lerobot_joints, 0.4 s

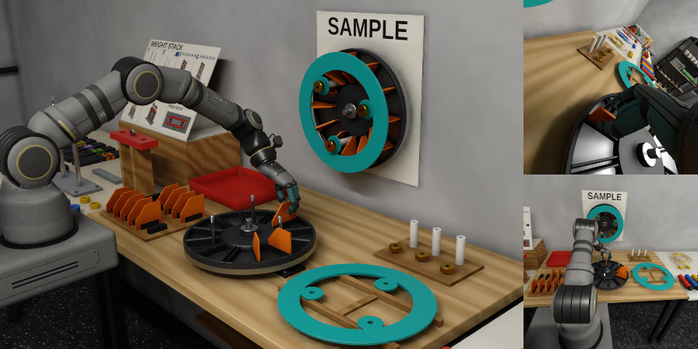R joints 6 58 5 67 -50 61 122, 601 -135 877, 14 -1 -99, -10 -100 0, 16, tips 13 25 104, 18 54 105, 4 53 105. Torso joints 576. Base. Camera -351 -1185 1430, 61 73 -31, 76 -65 -4
{"j1.pos": 6.2, "j2.pos": 57.5, "j3.pos": 5.4, "j4.pos": 67.0, "j5.pos": -49.7, "j6.pos": 60.6, "j7.pos": 122.3, "grip.pos": 20, "thumb_x.pos": 13.1, "thumb_y.pos": 25.2, "thumb_z.pos": 104.2, "index_x.pos": 18.1, "index_y.pos": 53.9, "index_z.pos": 105.4, "middle_x.pos": 3.9, "middle_y.pos": 53.4, "middle_z.pos": 105.3, "t1.pos": 575.8, "forward.pos": 0.0, "left.pos": 0.0, "turn_left.pos": 0.0}

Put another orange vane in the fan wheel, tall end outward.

{"j1.pos": 3.8, "j2.pos": 47.3, "j3.pos": 6.4, "j4.pos": 72.7, "j5.pos": -47.4, "j6.pos": 65.7, "j7.pos": 120.8, "grip.pos": 21, "thumb_x.pos": 13.0, "thumb_y.pos": 25.1, "thumb_z.pos": 104.1, "index_x.pos": 18.0, "index_y.pos": 54.0, "index_z.pos": 105.4, "middle_x.pos": 3.9, "middle_y.pos": 53.5, "middle_z.pos": 105.3, "t1.pos": 575.8, "forward.pos": -0.2, "left.pos": 0.0, "turn_left.pos": 0.0}
